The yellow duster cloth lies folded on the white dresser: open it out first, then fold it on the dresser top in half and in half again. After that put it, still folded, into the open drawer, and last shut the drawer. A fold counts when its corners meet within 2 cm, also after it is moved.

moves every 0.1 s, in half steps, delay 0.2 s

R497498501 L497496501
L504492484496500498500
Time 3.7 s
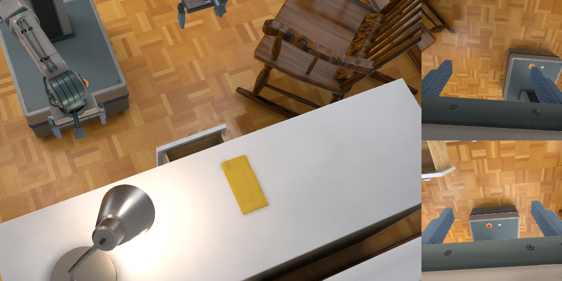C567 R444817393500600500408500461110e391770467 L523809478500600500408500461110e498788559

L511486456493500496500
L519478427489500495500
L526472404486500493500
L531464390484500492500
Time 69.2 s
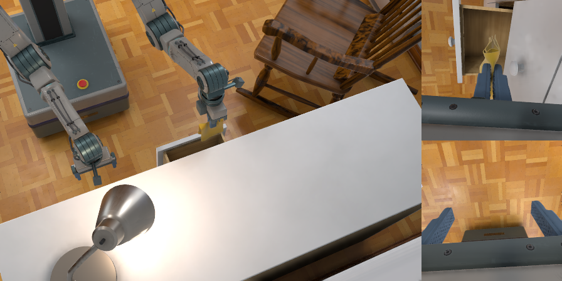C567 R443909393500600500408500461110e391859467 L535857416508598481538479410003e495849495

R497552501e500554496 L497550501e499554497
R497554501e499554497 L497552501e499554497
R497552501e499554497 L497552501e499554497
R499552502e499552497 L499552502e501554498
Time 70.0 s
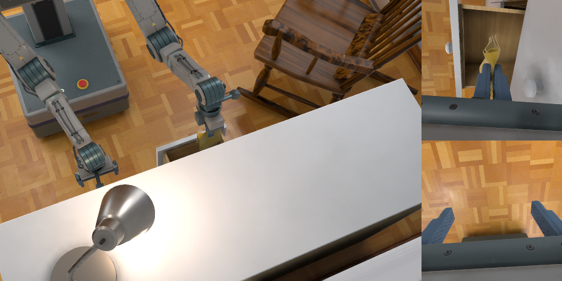C567 R443928393500600500408500461110e391878467 L535876416508598481538480410003e495867495

R497536501e502550496 L498536499e501546494
R499524502e502536496 L498522499e501532494
R500510500
hold
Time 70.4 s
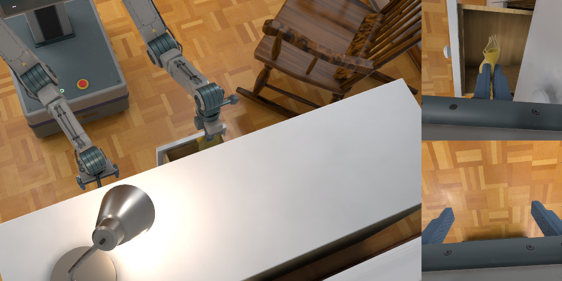C567 R443935393500600500408500461110e391887467 L535884416508598481538480410003e495876494

L498498504
hold
L499500502
hold
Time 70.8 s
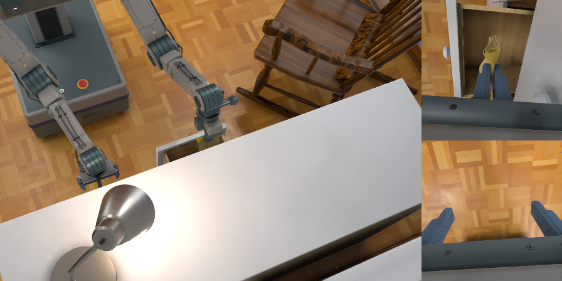C567 R443936393500600500408500461110e392890467 L535884416508598481538479410003e495878494

hold
L500516496
L503542490
L507574481
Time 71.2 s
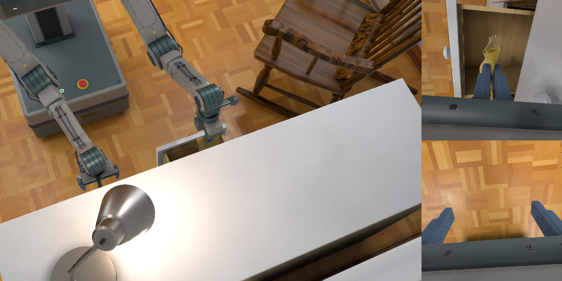C567 R443936393500600500408500461110e391890467 L535885416508598481538480410003e495878494

L510596476498500499500
L508604475
L507602477496500498500
L506596479495500497500
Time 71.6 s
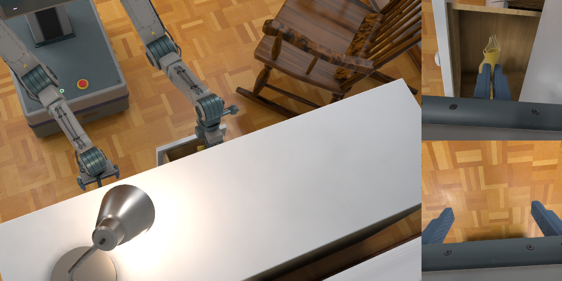C567 R443936393500600500408500461110e391890467 L537897412508598481538479410003e494880495

L507594481495500497500
L507592481493500496500
L508590479493500496500
L508580475489500495500
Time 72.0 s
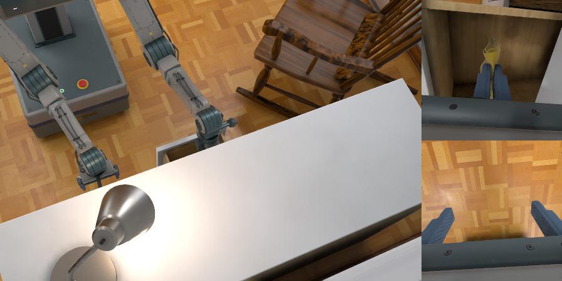C567 R443936393500600500408500461110e391890467 L538915409509597479538477410003e491884497

L511568470484500492500
L514556467480500490500
L516550463478500491500
L514542467479500492500
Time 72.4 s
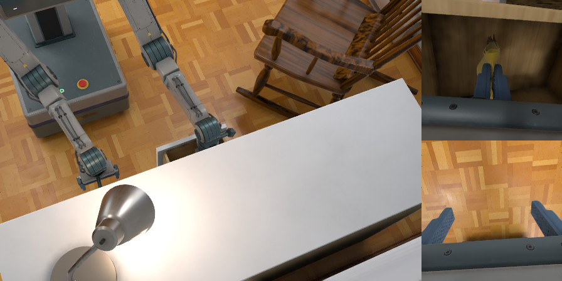C567 R443936393500600500408500461110e391890467 L540928404512595472537470412003e490886498

L512536472485500495500
L508530479
L505528487
L496526503510500503500
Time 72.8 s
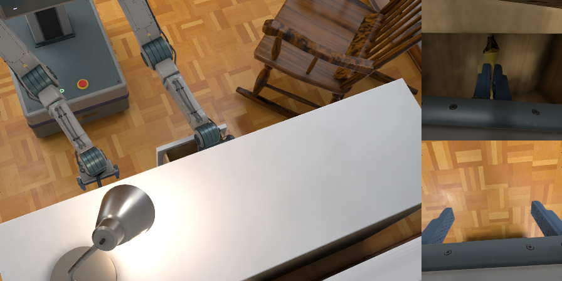C567 R443936393500600500408500461110e391890467 L542936398516591462535459416003e489887498

L487524525524500510500
L483522538533500514500
L480522544535500515500
L481524542534500513500
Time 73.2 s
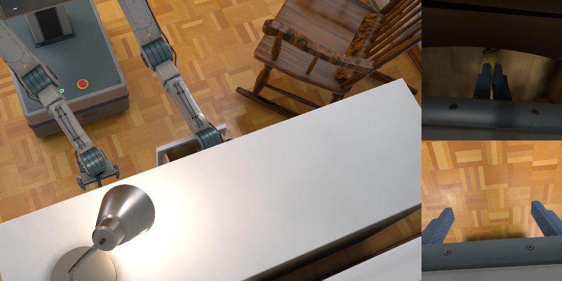C567 R443936393500600500408500461110e391890467 L542941399513594469536466413003e489885496

L481524537530500511500
L483524534526500511500
L485520530524500510500
L489514526
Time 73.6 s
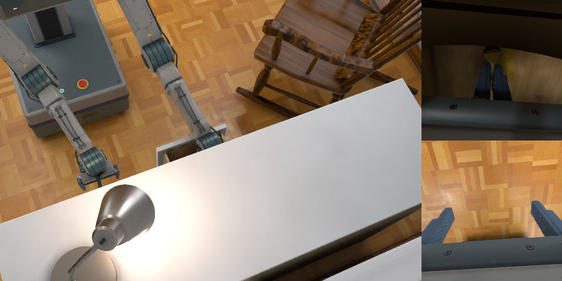C567 R443936393500600500408500461110e391890467 L539946406506599487538485409003e490879491

L492504516509500505500
L495500509
hold
hold
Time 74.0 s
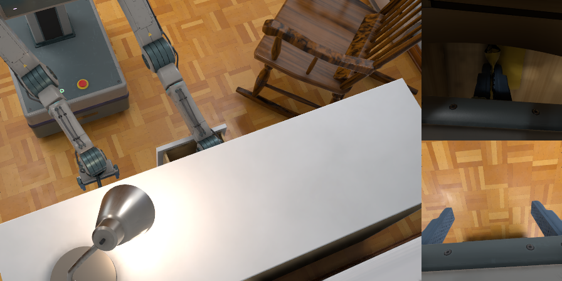C567 R443936393500600500408500461110e391890467 L538949409502600495538495408003e491874488

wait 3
L498496504
hold
hold
L498496504502500501536
hold
hold
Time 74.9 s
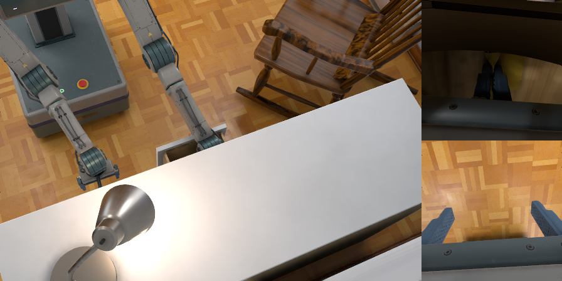C567 R443936393500600500408500461110e391890467 L538949409502600496539495408003e491874488

L496496503501500498500
hold
hold
L498496504500500500500
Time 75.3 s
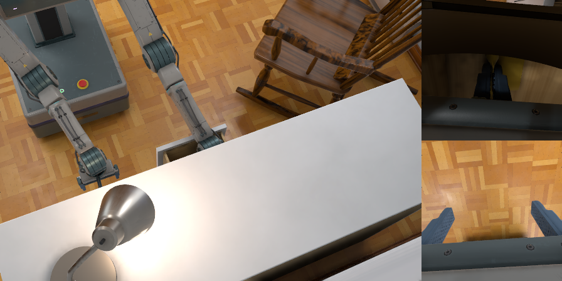C567 R443936393500600500408500461110e391890467 L538949409502600496539496408003e491873487

hold
hold
L497484501498500499500
L498466499496500498500
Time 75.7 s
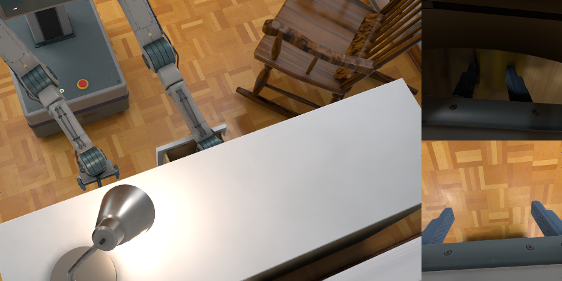C567 R443936393500600500408500461110e391890467 L538949410502600496538496408039e491873487

L499452497493500496500
L503442495491500495500
L502436492489500495500
L504424488483500494500
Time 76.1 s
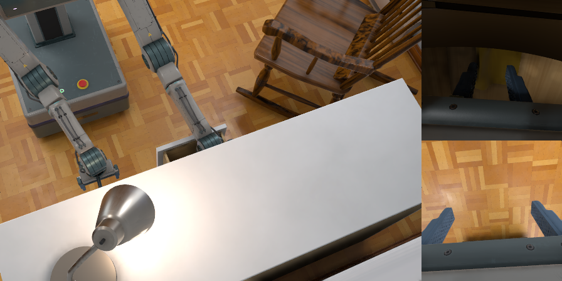C567 R443936393500600500408500461110e391890467 L538944409503600494538493408039e491876490

L502412492483500494500
L499400497485500495500
L495392506491500495500
L493386514495500497500
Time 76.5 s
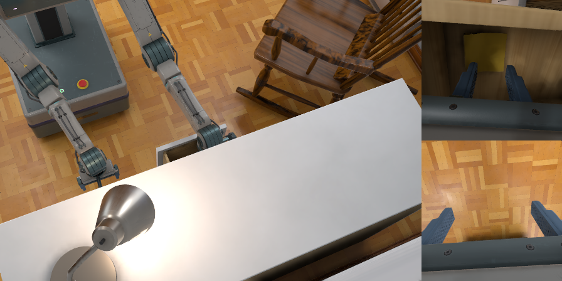C567 R443936393500600500408500461110e391890467 L539932408506599485538484409039e490882494

L492396516496500498500
L492410516
L495438511
hold
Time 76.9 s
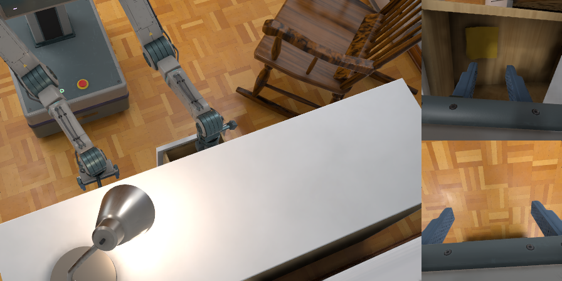C567 R443936393500600500408500461110e391890467 L538914409508598481538480410039e491884496

hold
L497494501
hold
hold
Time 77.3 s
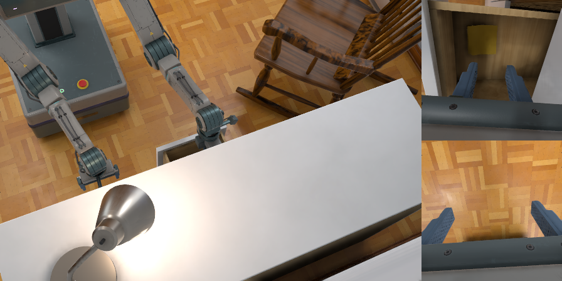C567 R443936393500600500408500461110e391890467 L538908410508598481538480410039e492883496

hold
hold
hold
L498498499
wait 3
L496468507498500499460
L492440516496500498500
L480426535486500493500
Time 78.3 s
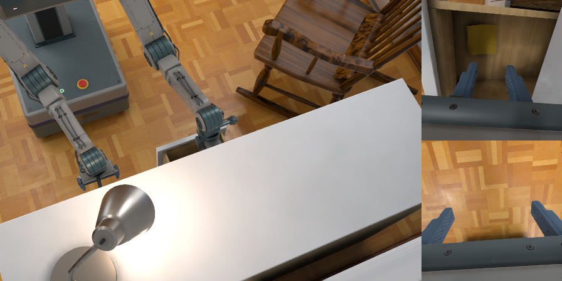C567 R443936393500600500408500461110e391890467 L537908410508598481538480410039e492883496

L466432554476500490500
L457450568465500485500
L451462574462500483500
L446480576458500481500
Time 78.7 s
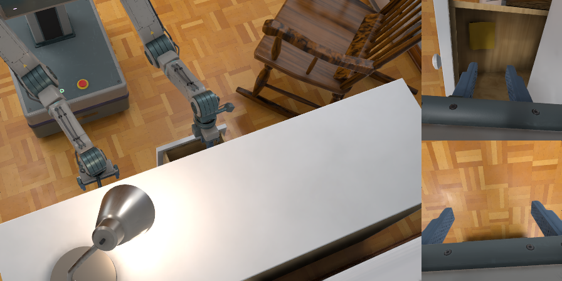C567 R443936393500600500408500461110e391890467 L534898416512595472537470412039e492887500

L443496577457500483500
L442516576455500482500
L444534570457502483500
L455558549458502481500
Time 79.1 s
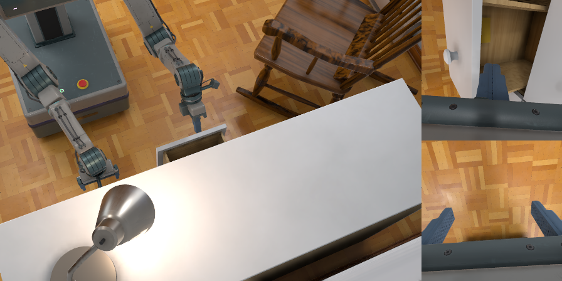C567 R443936393500600500408500461110e391890467 L526895429522584450533446423000e490902520

L469576527460500482500
L484586501465500485500
L496582482472500488500
L506558470481500493500
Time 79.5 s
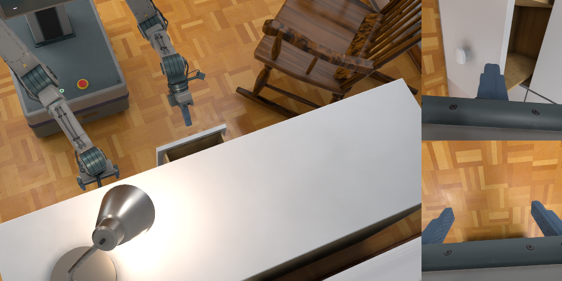C567 R443936393500600500408500461110e391890467 L519905436529567432526426438000e482914545

L513534462488500496500
L517514457
L517504453
L523498442
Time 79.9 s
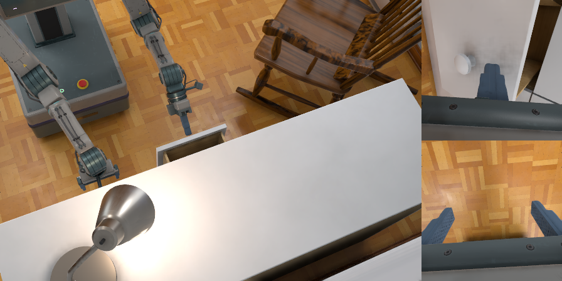C567 R443936393500600500408500461110e391890467 L520915431532558425522418447000e475918552

L528496431
L534496419
L536496415
R499498502 L535496413
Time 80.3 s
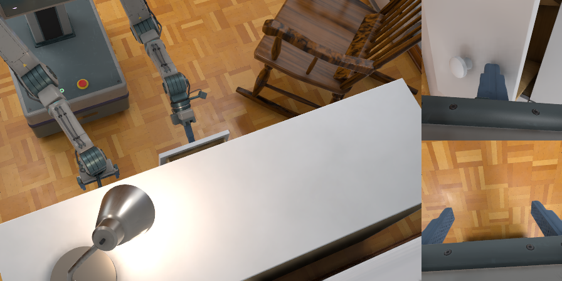C567 R443936393500600500408500461110e391890467 L524916422532558425522418447000e476916543

R499498502 L535496413
L535496413
L533496416
L529496429
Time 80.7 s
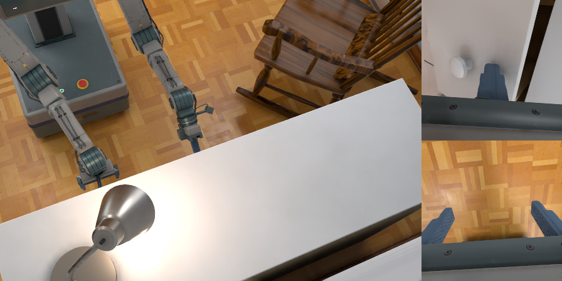C567 R443936393500600500408500461110e391890467 L530916407532558425522418447000e477912529

L522496444
L516496459
L513496466
L511496470
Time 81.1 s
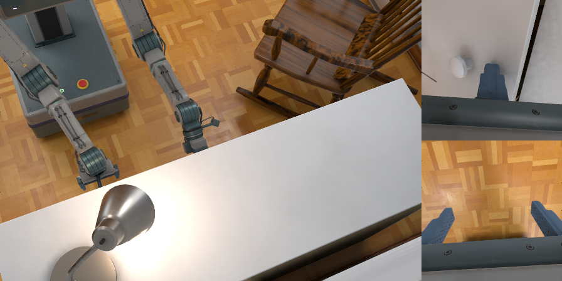C567 R443936393500600500408500461110e391890467 L535916396532558425522418447000e480906518

L510496471
L506496479
hold
hold
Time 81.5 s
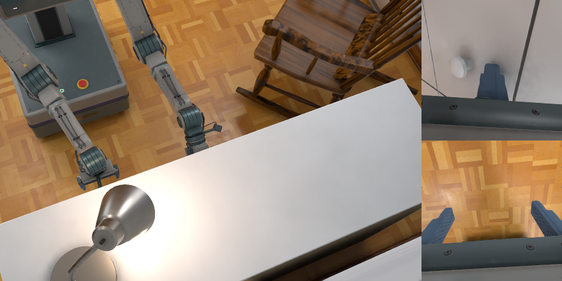C567 R443936393500600500408500461110e391890467 L536916392532558425522418447000e480903513

L504496488
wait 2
L495492509498500499540
L485486530498500499540
L472476560498500499540
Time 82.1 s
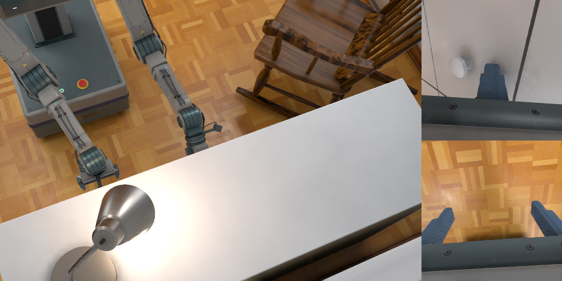C567 R443936393500600500408500461110e391890467 L536916392532558425523419446000e480903513

L461470586498500499540
R499496502 L458468596500500500540
L458472596500500500540
R498498499 L465474583500500500540
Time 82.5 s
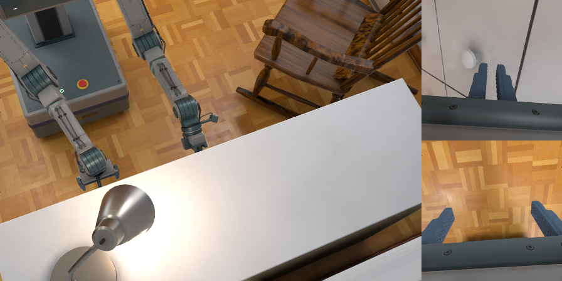C567 R443936393500600500408500461110e391890467 L532912402532557424522418447023e479907520

L469480565500500500528
L479486541
hold
L496496507
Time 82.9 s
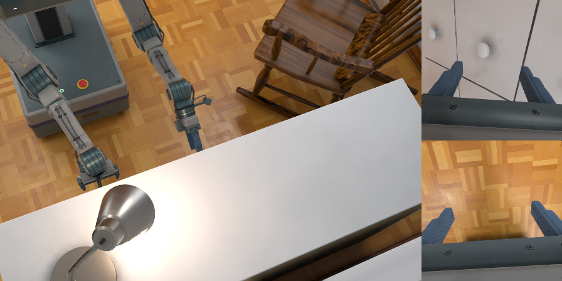C567 R443936393500600500408500461110e391890467 L527909415532557424522418447080e478913532

hold
hold
hold
hold
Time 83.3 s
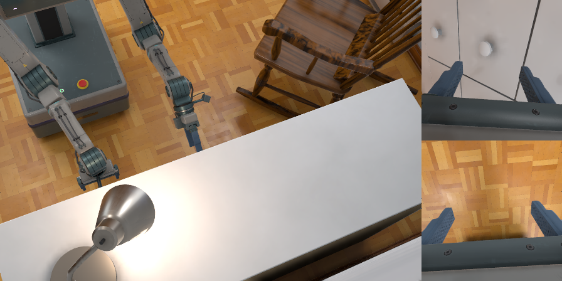C567 R443937393500600500408500461110e391890467 L526909417532557425522418447080e478914535

hold
hold
hold
hold
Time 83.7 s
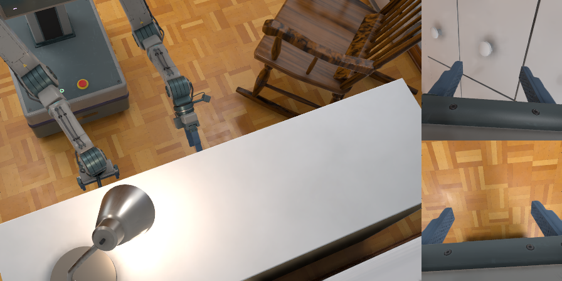C567 R443937393500600500408500461110e391890467 L526909417532557425522418447080e478914535

hold
hold
hold
hold
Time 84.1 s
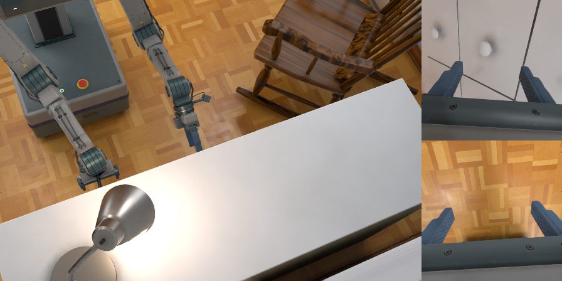C567 R443937393500600500408500461110e391890467 L526909417532557425522418447080e478914535

done
